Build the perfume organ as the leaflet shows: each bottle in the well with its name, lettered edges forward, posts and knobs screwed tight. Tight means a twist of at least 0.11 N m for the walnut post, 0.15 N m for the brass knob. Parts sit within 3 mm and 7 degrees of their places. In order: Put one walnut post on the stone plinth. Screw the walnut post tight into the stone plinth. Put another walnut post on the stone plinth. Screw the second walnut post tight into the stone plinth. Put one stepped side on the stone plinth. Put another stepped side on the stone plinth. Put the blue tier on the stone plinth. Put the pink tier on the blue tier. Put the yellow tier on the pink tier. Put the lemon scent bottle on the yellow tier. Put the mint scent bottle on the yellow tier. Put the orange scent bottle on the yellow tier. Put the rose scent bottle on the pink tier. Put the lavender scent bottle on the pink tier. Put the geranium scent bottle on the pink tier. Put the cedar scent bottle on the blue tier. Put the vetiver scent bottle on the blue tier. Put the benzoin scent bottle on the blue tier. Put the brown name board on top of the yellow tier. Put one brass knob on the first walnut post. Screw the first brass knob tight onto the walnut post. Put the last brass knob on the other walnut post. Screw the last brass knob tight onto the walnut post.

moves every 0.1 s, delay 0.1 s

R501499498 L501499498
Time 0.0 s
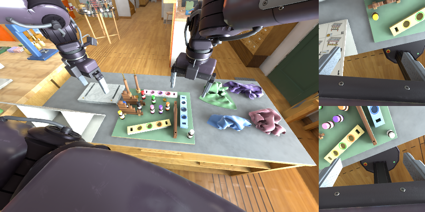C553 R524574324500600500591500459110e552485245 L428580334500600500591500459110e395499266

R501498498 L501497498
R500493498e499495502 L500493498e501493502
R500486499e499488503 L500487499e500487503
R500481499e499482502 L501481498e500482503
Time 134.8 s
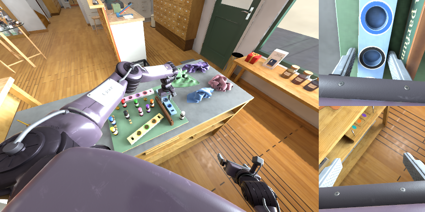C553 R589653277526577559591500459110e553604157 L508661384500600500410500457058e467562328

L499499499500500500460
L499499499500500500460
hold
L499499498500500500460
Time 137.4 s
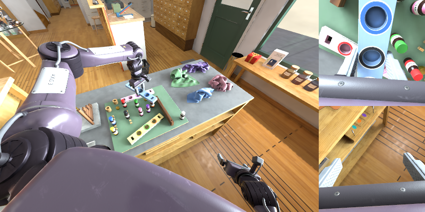C553 R590653277526577559591500459110e553604157 L460637384500600500442500419046e419545326

L447500494500484500500
L447499494500484501500
L448499493500485501500
L448499493500485500500
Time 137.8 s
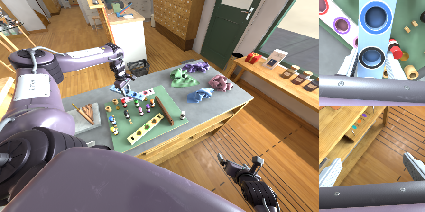C553 R590653277526577559591500459110e554604157 L436638382500600500463500407046e405547318

L448498493500484500500
L448498493500484500500
L447498492500485501500
L447499491500485501500e486500486
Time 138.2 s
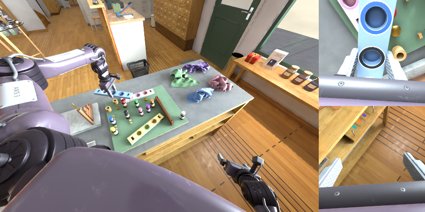C553 R590653277526577559591500459110e554604157 L413638379501600500486500401046e395549310

L448499490500485500500e489500488
L449499489500486500500e489501489
L449501486500487501500
L450503483500487501500
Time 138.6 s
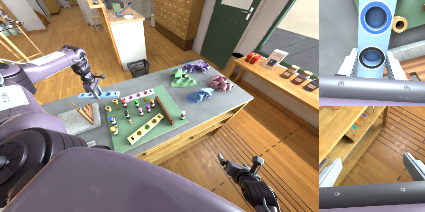C553 R590653277526577559591500459110e554604157 L389638375500600500509500400046e390549304

L451505480500487500500
L452506478501488500500
L454507475500489500500
L457507473500490501500
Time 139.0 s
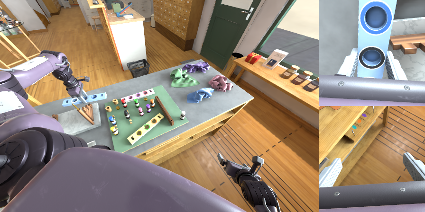C553 R590653277526577559591500459110e554604157 L367641367500600500528500404046e386551299

L464507476500492501500
L470507478500494500500
L479505483500495500500
L486502488
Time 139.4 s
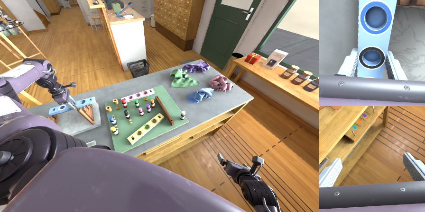C553 R590653277526577559591500459110e554605158 L350645357500600500540500408046e384553295

L493500493500499501500
hold
hold
hold
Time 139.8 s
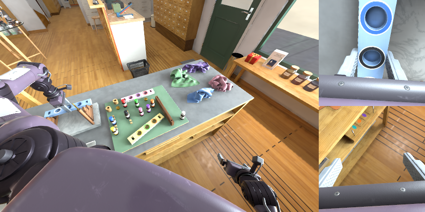C553 R590653277526577559591500459110e554605158 L346646354500600500543500410046e383553294

hold
L502498499
L503497499
hold
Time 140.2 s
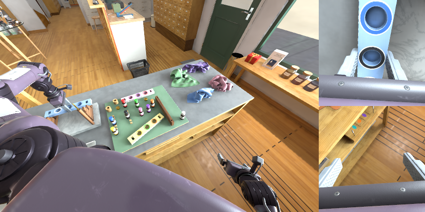C553 R590653277526577559591500459110e554605158 L346646354500600500543500410046e383553294

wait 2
L501499498
L502501497501499499500
L502503496
L502503497
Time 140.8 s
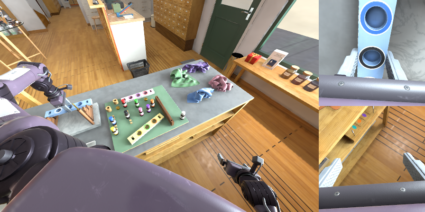C553 R590653277526577559591500459110e554605157 L347646354500600500543500410046e382553293

L501503498
L501504498
L501504498
L501503498
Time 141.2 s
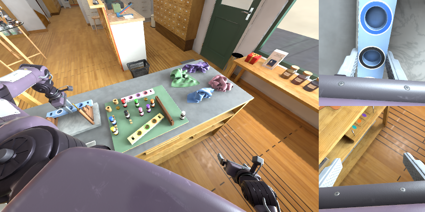C553 R590653277526577559591500459110e554605158 L347648353500600500543500410046e382554293

L501503499
L501504499
L500504498
L500503498
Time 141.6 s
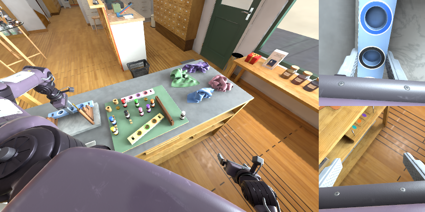C553 R590653277526577559591500459110e554605158 L347651354501600500543500410046e383554293

L501503499
L501503499
L501503498
hold
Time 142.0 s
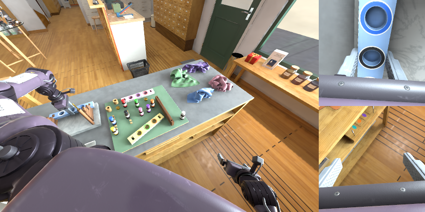C553 R590653277526577559591500459110e554605158 L347653353501600500543500410046e383554294

hold
hold
L500499499500500500500
hold
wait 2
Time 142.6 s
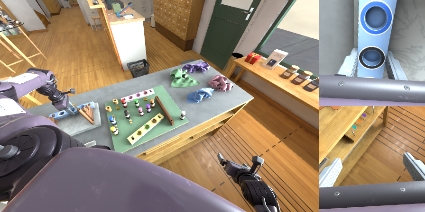C553 R590653277526577559591500459110e554605158 L347653354500600500543500410046e383554295

hold
hold
hold
hold
L501499499500500500512
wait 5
L500497498
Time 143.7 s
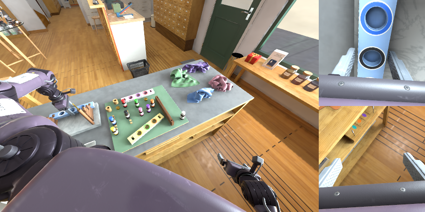C553 R590653277526577559591500459110e554605158 L347653354500600500543500410058e383554295

L501489498500500499500
L502480499501500499503
L505475503
L511475507500500500500
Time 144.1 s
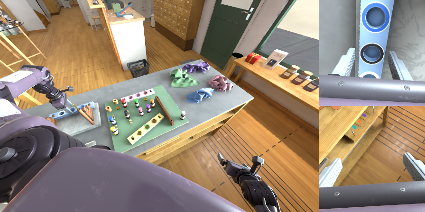C553 R590653277526577559591500459110e554605157 L348648354501600501543501410058e382554293

L522480516
R501500499 L533486524
L540491527
L543494527
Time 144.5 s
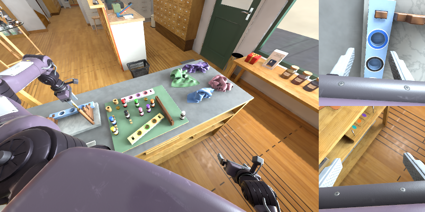C553 R590653277526577559591500459110e554605158 L358640362501600501543500410061e383553295

L545495525
L546495522
L547496519
L548497517
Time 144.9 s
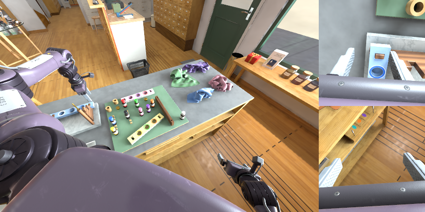C553 R590653277526577559591500459110e554604157 L378638374501600501543500410061e388552302

L549497516500500500500e515495517
L550497515
L550497514
L550499513
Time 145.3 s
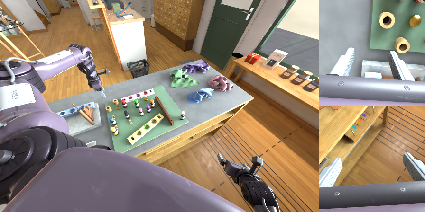C553 R590653277526577559591500459110e554604157 L400638381500600500543500410061e394551309

L550499513
Re500502501 L550499512e527495521
L550501512e529494520
L550501513
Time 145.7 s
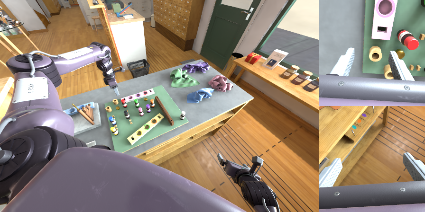C553 R590653277526577559591500459110e554604157 L422638388500600500543500410061e404549318

L549503512500500500500
L548505511
L542506509
L535505508
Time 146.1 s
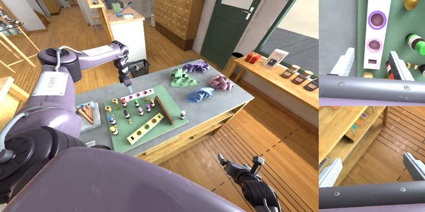C553 R590652277526577559591500459110e553604157 L443640393500600500543500410061e418549326

L526503506
L518501503
L509500500
L503500499
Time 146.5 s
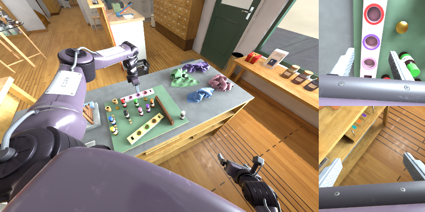C553 R590652277526577559591500459110e553604157 L454641396500600500543500410061e428551329

hold
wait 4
L499499498
hold
hold
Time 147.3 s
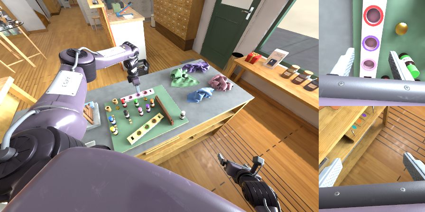C553 R590652277526577559591500459110e553604157 L454642396500600500543500410061e429551329

hold
L499507499
L498516499500501501500
L498522499
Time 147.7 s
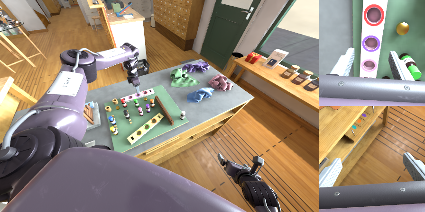C553 R590652277526577559591500459110e553604157 L453644396500600500543500410061e429552330

L500525499
L500525499
L500522499
L500517498
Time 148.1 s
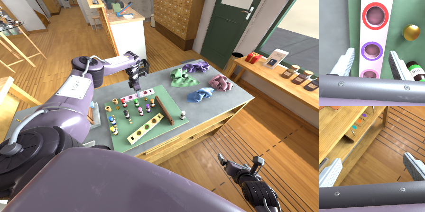C553 R590652277526577559591500459110e553604157 L453655396499600500542500409061e433558330

L500512498
L501506499
hold
hold
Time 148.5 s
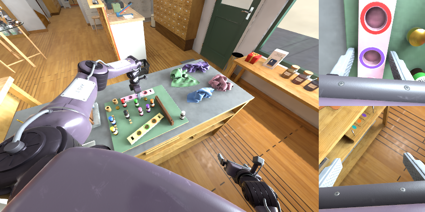C553 R590652277526577559591500459110e553604157 L453660397500600500542500409061e435562330

L500498498500500500460
L500498498500500500460
L500499498500500500460
hold
L500499498500500500460
L500499498500500500460
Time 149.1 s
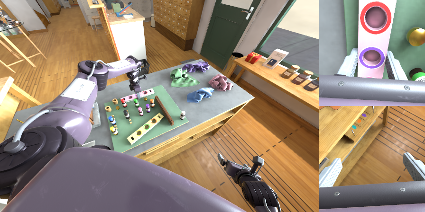C553 R590652277526577559591500459110e553604157 L453660396500600500542500409047e435562330

L500499499500500500490
L500499499500500500490
L500499498500500500490
hold
hold
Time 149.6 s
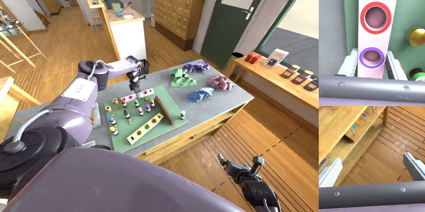C553 R590652277526577559591500459110e553604157 L453660397500600500542500409046e435562330

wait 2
R500498499e501498502 L500497498e502496500
R500493499e501493502 L500492498e502492500
R500487499e501487502 L500485499e503487500
R500481498e501483502 L500480499e503482500
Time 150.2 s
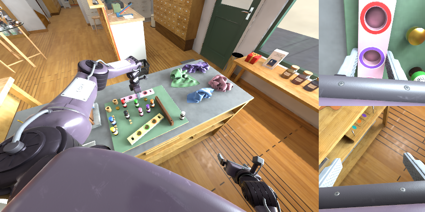C553 R590652277526577559591500459110e553604157 L453661396500600500542500409046e435561330

R500476498e501482502 L500474499e500479500
R500476499e501483502 L500474498e500479500
R500479499e501483502 L500477498e502481500
R501481499e501483502 L501479498e503482500
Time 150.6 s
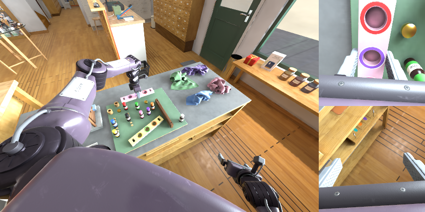C553 R589651277526577559591500459110e553604157 L453659397500600500542500409046e434560330

R501482499e501483502 L501481498e503483500
R500481499e501483502 L500481498e503483500
R500480499e500483502 L500480498e502482500
R500481498e500482502 L500479498e503482500
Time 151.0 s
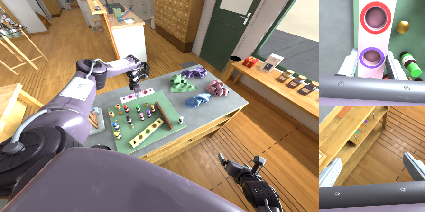C553 R590651277526577559591500459110e553604157 L453659396500600500542500409046e434560330

R500482498e501482502 L500480498e503482500
R500482499e501483502 L500480498e503483500
R500481499e501483502 L501480499e503483500
R500481499e501483502 L500480499e504483500
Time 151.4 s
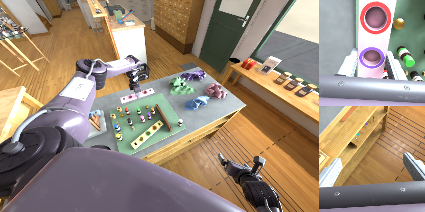C553 R590651277526577559591500459110e553604157 L453659396500600500542500409046e434561330

R500484498e501483502 L500483498e504484500
R501490498e501484502 L500488498e505488500
R500496499
R500499499
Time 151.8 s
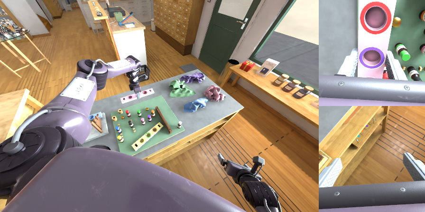C553 R590652277526577559591500459110e553604157 L453660396500600500542500409046e435561330

L501498498
hold
hold
L496489497501503500500
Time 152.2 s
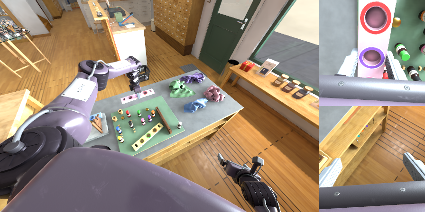C553 R590653277526577559591500459110e553604156 L453661396500600500542500409046e436562330

L490481495501507500500
L481483492500514500500
L473489490500522500500
L467494489500526500500
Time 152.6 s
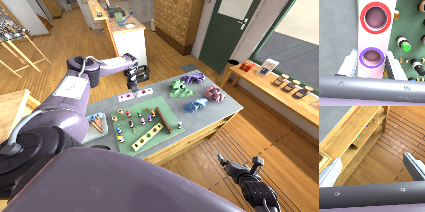C553 R590653277526577559591500459110e553604157 L448656395499600500531500405046e428557329

L465498489500528500500
L465500489500528500500
L465500489500528501500
L465499489500528500500
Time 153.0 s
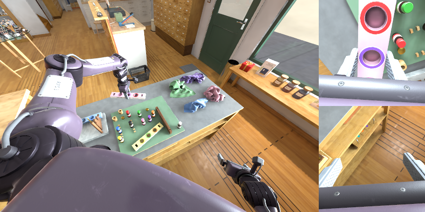C553 R590653277526577559591500459110e554604157 L435655391500600500495500400046e416554325

L465499489500529500500
L464499489501529500500e481500489
Re501501502 L465499489501528501500e482503489
L464500489500528501500
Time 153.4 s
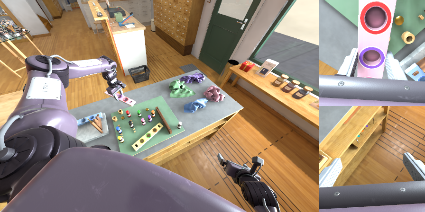C553 R590654277526577559591500459110e553604157 L417656387500600501447501415046e407553320

L466500489500529500500
L467498490500529500500
L466499488500529501500e488505490
L466500488501529500500
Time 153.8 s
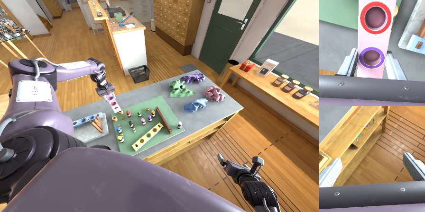C553 R590653277526577559591500459110e554604157 L402656382500600501416500446046e401552315

L465501487501528500500
L467500487500528500500
L469500486500529500500
L469502485501529501500e490506489
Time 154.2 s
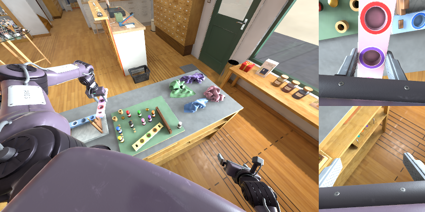C553 R590653277526577559591500459110e554604157 L387657377500600501401501487046e395553310

L469503483500529501500e492506490
L468504480500529500500e492503491
L471505479501529500500e489503488
L471507473500528501500e488503485
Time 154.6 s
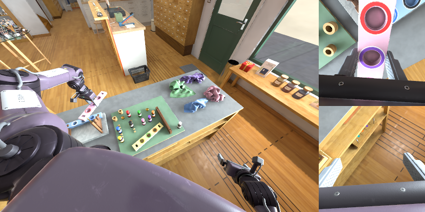C553 R590653277526577559591500459110e554604157 L373659371501600501405500532046e391555305

L473509469500528500500
L474511465500529500500
L476513463500528500500
L480513464500524500500
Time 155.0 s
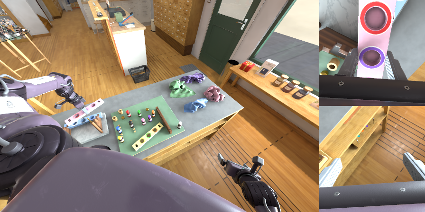C553 R590653277526577559591500459110e554604157 L360664358501600501428500570046e385555297

L485511468500520500500
L490508476501514500500
L494505483500509500500
L497502491
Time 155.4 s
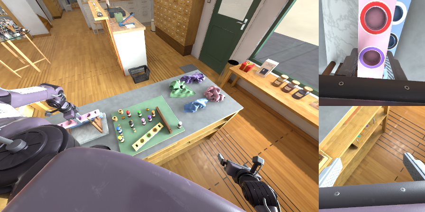C553 R590653277526577559591500459110e554604158 L353669345501600501453500588046e381555289

L500499497500501500500
hold
hold
hold
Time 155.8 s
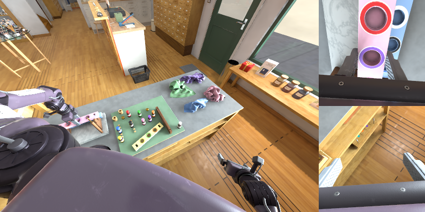C553 R590653277526577559591500459110e554605157 L352670343501600500456500590046e380555289

hold
L501500498500501500500
L502501498
L503502497
L502503498
L501504498
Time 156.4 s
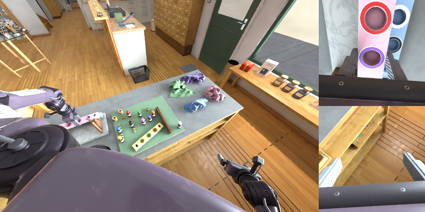C553 R590653277526577559591500459110e554604157 L352671342501600500457500590046e380555289

L501504498500500501500
L500503499
L500503499
L501503498
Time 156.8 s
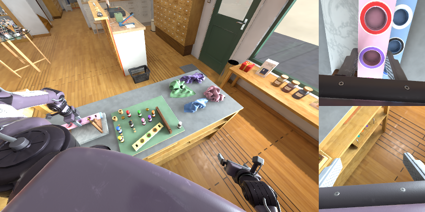C553 R590653277526577559591500459110e554605157 L352673342500600500457500590046e381555290

L501504499
L501504499
L501503498
L500503499
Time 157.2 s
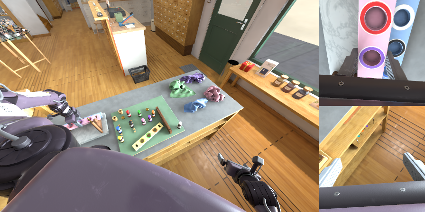C553 R590653277526577559591500459110e554604157 L353676342500600500457500590046e382556292

L500504499
L501502499
L501500498
hold
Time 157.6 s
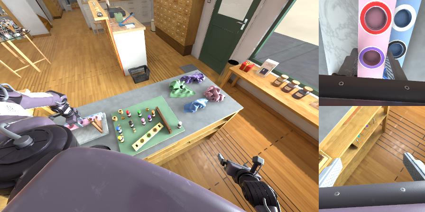C553 R590653277526577559591500459110e554604158 L352678342500600500457500590046e382557293

hold
L500499499
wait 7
L500499499500500500512
hold
hold
hold
hold
